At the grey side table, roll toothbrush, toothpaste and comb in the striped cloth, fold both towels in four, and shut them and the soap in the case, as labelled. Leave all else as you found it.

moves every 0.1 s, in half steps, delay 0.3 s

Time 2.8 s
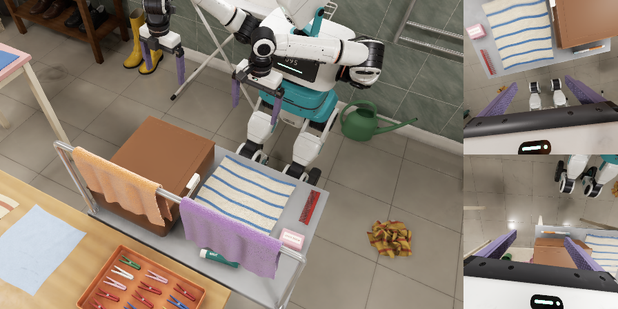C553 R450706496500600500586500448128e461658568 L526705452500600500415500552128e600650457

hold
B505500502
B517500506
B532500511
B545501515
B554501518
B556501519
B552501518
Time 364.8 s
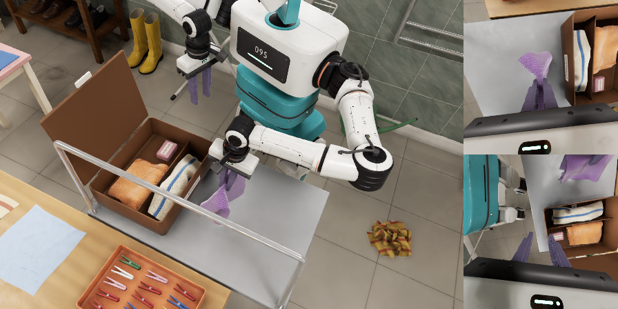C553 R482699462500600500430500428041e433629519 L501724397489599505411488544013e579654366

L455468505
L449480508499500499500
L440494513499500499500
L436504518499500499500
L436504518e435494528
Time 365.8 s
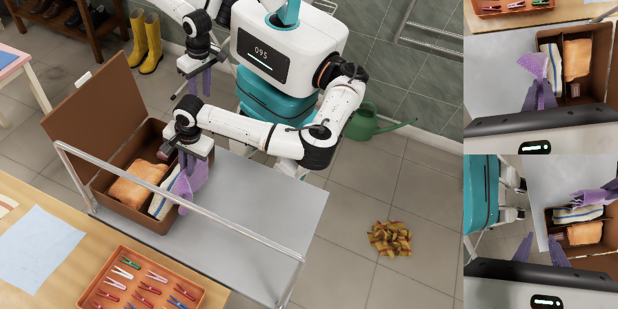C553 R483699462500600500430500428041e433629519 L472716403492600504411491544013e548649376

L455526514497500506500
L460530512497500506500
L458532514
L460534515499502504500
L458532514499502507500
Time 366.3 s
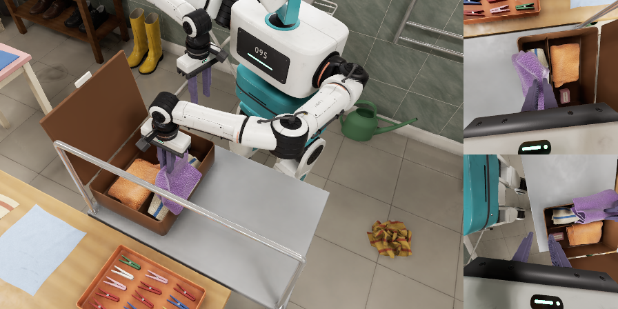C553 R483699462500600500430500428041e433629519 L457721408490599503411490544013e536652385

L456536517498500509500
L450540523499500510500
L448544526499500510500
L449542524501500511500
L452538521501502511500
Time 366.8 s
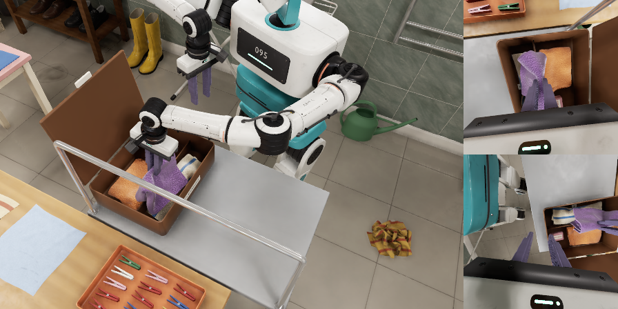C553 R483699462500600500430500428041e433629519 L445731413485599502412486544013e528659392

L456534519501502511500
L457534521501500511500
L456536522502500513500
L452536524502502513500
L449536524501502511500
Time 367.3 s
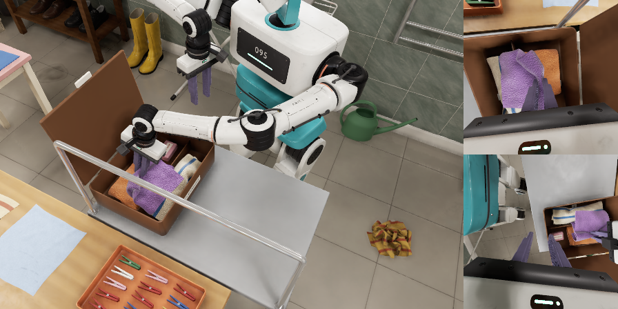C553 R483699462500600500430500428041e433629519 L433742419476597503413478544012e521666401

L461528519500500508500
L477518511502500507500
L489508503
hold
hold
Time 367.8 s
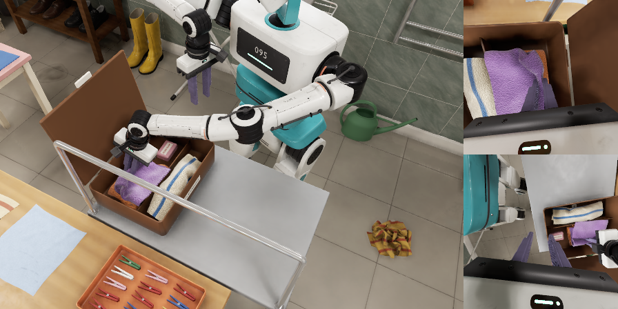C553 R482699462500600500430500428041e433629519 L422750424469595504416470545012e517673412

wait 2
L493500502502500504500
L488502505502500507500
L488502508502502507500
L488502508502502507500
L486502506502500507500
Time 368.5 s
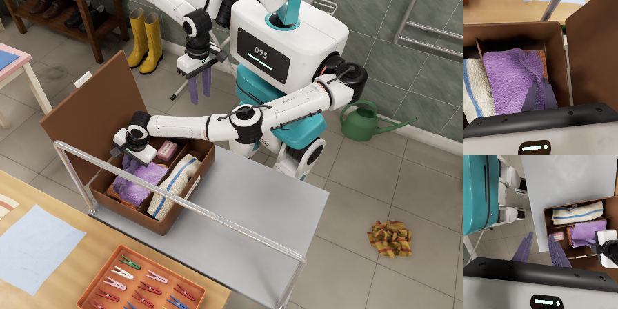C553 R483699462500600500430500428041e433629519 L421750424467594505416468545012e517674412

L486502506502500507500
L490500505
L496500502
L499500501500500503500
hold
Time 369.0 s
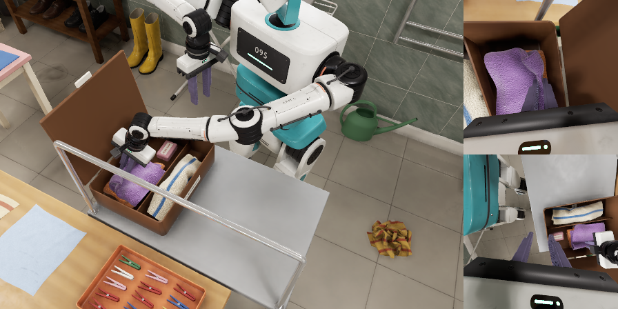C553 R482699462500600500430500428041e433629519 L418751426462592506418463545012e517675413

hold
L500500500
hold
hold
L501500499500500500508
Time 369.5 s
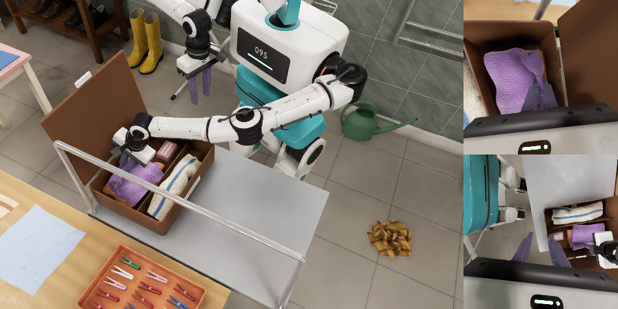C553 R482699462500600500430500428041e433629519 L417751426461592506419463545012e517675412

L503500497499500499510
L504500498499500499509
L504500498499500499511
L505500497
L505498497501500499500
L507486498500500497500
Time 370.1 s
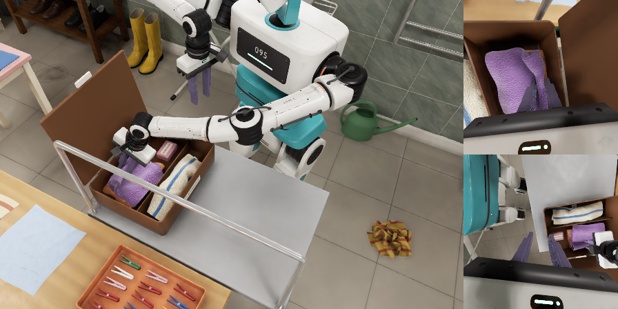C553 R482699462500600500430500428041e433629519 L418751426462592505418464545023e517674412

L508470500
L508464500
L510464498500500497500
L511464499
L513464498500500497500
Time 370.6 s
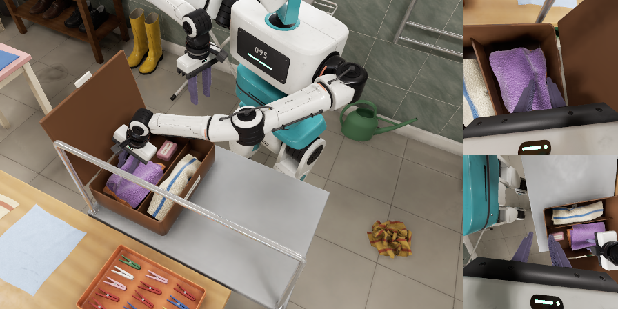C553 R483699462500600500430500428041e433629519 L420746425463593505418465545033e518671408

L515466498501500496500
L517466499501500496500
L528466493501500493500
L540464488501498490500
L547462486499498489500
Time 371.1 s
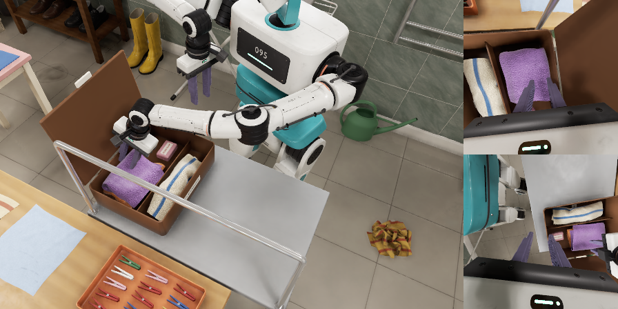C553 R482699462500600500430500428041e433629519 L424736425466594505417468545033e520665404

L549462487499500489500
L549462487501500487500
L546466488501500487500
L528478493500500492500
hold
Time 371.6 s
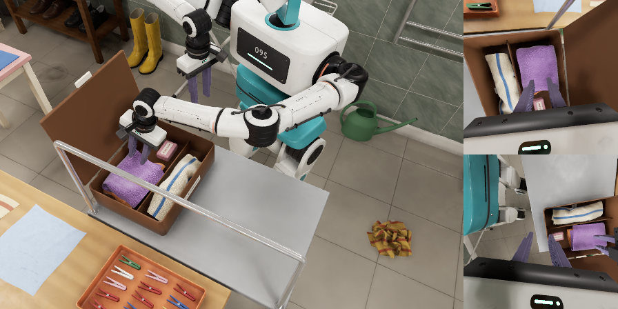C553 R483699462500600500430500428041e433629519 L436726421475597505414476544033e525657397

L500500500
hold
L499504501501500501492
L488520516503500508500
L476538530505500512484
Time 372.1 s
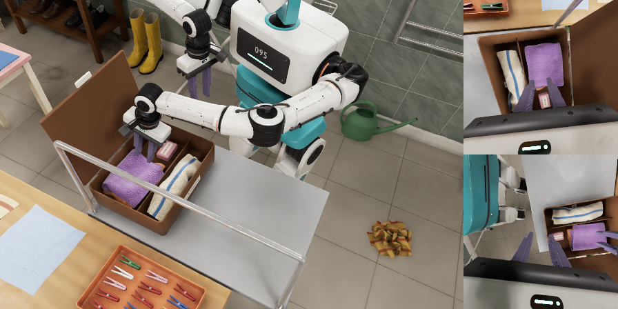C553 R482699462500600500430500428041e433629519 L440723421479598504413479544033e526655395

L472546537507502517500
L471544538508502518480
L472544537507502517500
L474546535507502517500
L479548529505500515500
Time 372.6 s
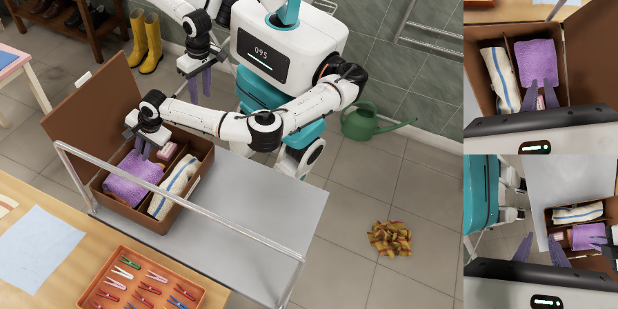C553 R482699462500600500430500428041e433629519 L434732428468594510416467543008e526662395

L484548521503500511500
L488548516502500510500
L489546515502500510503
L492534509500502506503
L495522503500500503503
